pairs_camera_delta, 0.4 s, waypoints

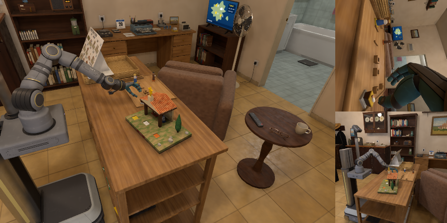R -196 -120 1326, 64 64 42, 37 -74 57, 37, tips 12 15 105, 18 64 106, 4 64 106. Base. Camera 752, 4 -82 -58

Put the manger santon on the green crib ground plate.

position x=-6 y=+12 z=-3 rotation rx=-0.1 ry=+0.4 rz=-0.7 grip=-1 thumb thumb_x=+1 thumb_y=+0 thumb_z=+0 index index_x=+0 index_y=+0 index_z=+0 middle middle_x=+0 middle_y=+0 middle_z=+0 | base forward=+0 left=+0 turn_left=+0.0
